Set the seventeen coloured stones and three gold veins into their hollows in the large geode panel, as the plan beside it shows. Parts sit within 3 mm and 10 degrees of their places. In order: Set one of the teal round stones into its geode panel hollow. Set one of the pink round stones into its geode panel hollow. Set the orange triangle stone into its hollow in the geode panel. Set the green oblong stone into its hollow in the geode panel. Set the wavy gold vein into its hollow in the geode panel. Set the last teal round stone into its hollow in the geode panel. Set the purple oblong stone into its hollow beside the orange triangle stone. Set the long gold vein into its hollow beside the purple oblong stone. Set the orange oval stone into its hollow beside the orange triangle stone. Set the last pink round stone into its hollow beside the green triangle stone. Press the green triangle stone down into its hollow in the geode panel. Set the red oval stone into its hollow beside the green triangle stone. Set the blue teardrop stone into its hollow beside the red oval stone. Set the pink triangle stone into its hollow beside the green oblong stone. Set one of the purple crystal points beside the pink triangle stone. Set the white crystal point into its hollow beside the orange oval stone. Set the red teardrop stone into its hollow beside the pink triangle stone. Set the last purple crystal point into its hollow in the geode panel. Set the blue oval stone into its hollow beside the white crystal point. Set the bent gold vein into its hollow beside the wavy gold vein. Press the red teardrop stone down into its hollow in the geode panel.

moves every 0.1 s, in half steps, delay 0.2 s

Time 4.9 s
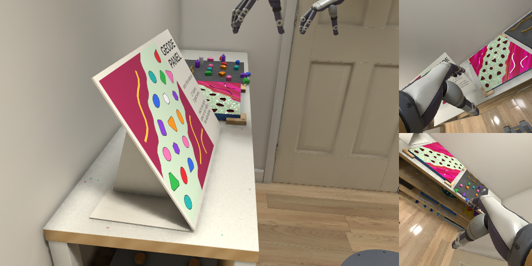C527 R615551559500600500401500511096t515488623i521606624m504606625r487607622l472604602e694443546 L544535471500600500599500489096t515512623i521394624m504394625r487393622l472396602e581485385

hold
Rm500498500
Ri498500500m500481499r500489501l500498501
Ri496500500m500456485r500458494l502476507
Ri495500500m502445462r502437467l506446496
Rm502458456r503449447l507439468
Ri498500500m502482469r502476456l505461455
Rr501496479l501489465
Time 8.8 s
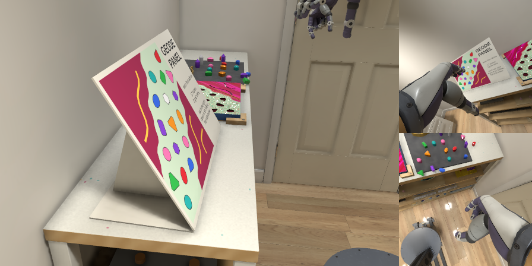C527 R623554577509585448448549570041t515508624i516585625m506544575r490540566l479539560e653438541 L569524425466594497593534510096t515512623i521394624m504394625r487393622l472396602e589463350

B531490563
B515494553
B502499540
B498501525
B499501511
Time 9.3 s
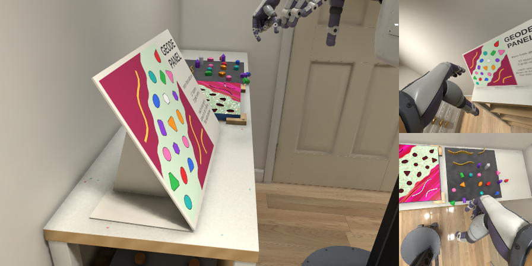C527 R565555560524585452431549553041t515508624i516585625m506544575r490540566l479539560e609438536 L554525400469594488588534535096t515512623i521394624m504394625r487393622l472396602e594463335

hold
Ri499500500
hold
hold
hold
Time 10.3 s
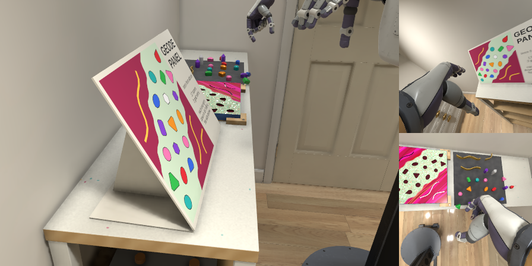C527 R562554556525585453428549550042t515508624i515585625m506544575r490540566l479539560e606438534 L558524395469594486586534539096t515512623i521394624m504394625r487393622l472396602e599463332

hold
L504500498
L508500500e506490503
L513500501e510480507
L520500502500502500500e512476508
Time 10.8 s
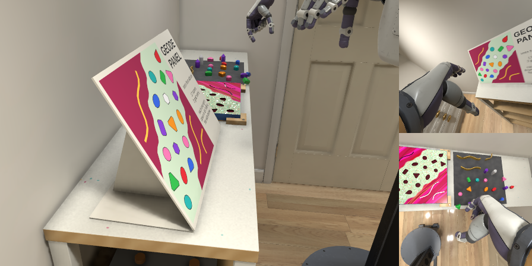C527 R562554556525585453428549550042t515508624i515585625m506544575r490540566l479539560e606438534 L559524395469594486586534539096t515512623i521394624m504394625r487393622l472396602e599463332

L523498502e513476507
L524498501e509482505
L523500499
L520500499
L518500501500502500500
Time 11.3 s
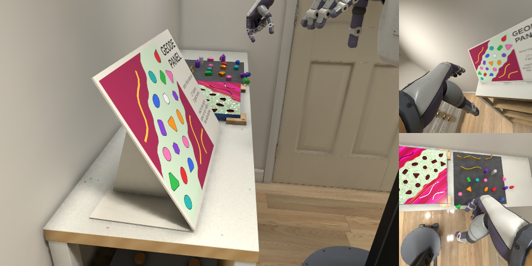C527 R562554556525585453428549550042t515508624i515585625m506544575r490540566l479539560e606438534 L563524395468594486586535538096t515512623i521394624m504394625r487393622l472396602e602458334

L513500501
hold
hold
L500500500
hold
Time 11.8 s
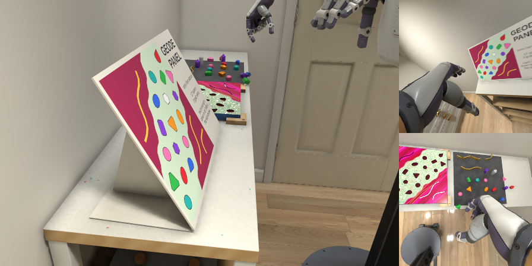C527 R562554556525585453428549550042t515508624i515585625m506544575r490540566l479539560e606438534 L567524395468594487586535537096t515512623i521394624m504394625r487393622l472396602e602457334

hold
R493500504501502501500
R482498508506508503500e481496491
R451498520517518508500e450492474
R422498530527530512500t500506500i501494500e425492462
R392502541537540513500t500512500i501488500e404498456
R377508549543546513500t500512500i500488500e381510448
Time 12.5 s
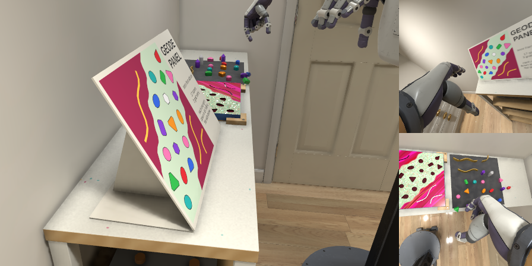C527 R557554558520588456430544556042t515508624i515585625m506544575r490540566l479539560e602437532 L567524396468594487586535537096t515512623i521394624m504394625r487393622l472396602e602457334

R384518547541542512500t500510500i500488500e368526444
R427518530526526508500t500509500i500496500
Ri500495500
Rt500503500
hold
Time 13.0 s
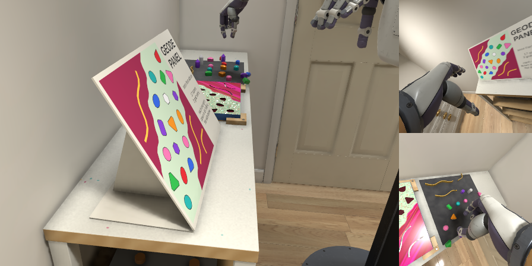C527 R531557569502598481450517585019t515522624i515570625m506544575r490540566l479539560e575440520 L566524395468594487586534537096t515512623i521394624m504394625r487393622l472396602e603457334

Rt500510497i501488497m500500498r500500498l500500499
Rt500503499i500497499m500500499r500500499l501500500
R496502499t501509498i501491498m500500498r500500498l500500498
Rt500495502i499506502m500500501r500500501l500500501
hold
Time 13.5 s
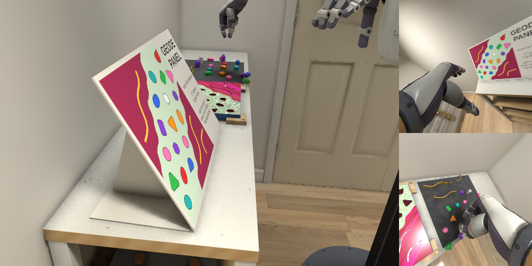C527 R531557569501598482450516585008t515530623i516562624m506544574r490540565l478539559e575440520 L567524395468594487586535537096t515512623i521394624m504394625r487393622l472396602e603457334

R496502499503496500500
R487506496504492498500
R479512493506486500500
R471518489508482500500
R466522487511476500500
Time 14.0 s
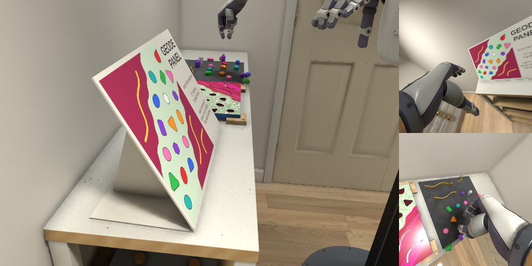C527 R530558569502599483448515584013t515527625i515566626m506544574r490540566l478539560e574441520 L567524395468594487586535537096t515512623i521394624m504394625r487393622l472396602e603457334

R460524484514472500500
R453526480516468501500e488522522
R448530476518464501500e489526526
R443532473523462499500e488532527
R438530472525462499500e485534527
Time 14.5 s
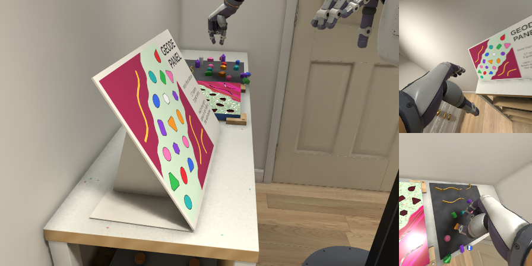C527 R521563566504600494432507573014t515526625i515567626m506544574r490540566l478539560e571445523 L567524395468594487586535537096t515512623i521394624m504394625r487393622l472396602e603457334

R436528469527460501500e485538530
R434526468531460502500e487540531
R434522468534462502500e488544533
R434516468535464500500e490546534
R437510471538466500500e490552537
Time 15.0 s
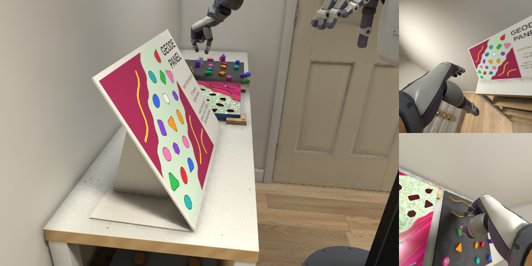C527 R506570559503598518411494546014t515526625i515567626m506544574r490540566l478539560e567454529 L567524395468594487586534537096t515512623i521394624m504394625r487393622l472396602e603457334

R441506475540470499500e492554537
R450498480542476496500e495556537
R456490488545482493500e498558537
R466484495545488490500e501560537
R475478501542494485500e505562538
